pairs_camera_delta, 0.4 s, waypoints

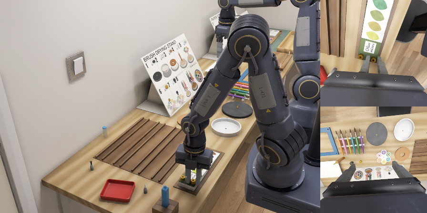R 290 -252 1515, 2 87 48, -51 43 -75, 110. L 110 244 1111, 2 88 48, 93 15 -33, 21. Camera 790, -2 -87 -48

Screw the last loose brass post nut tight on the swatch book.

R: position x=+0 y=+0 z=+0 | L: position x=-1 y=+0 z=+1 rotation rx=-0.3 ry=-15.0 rz=-7.9 grip=-8
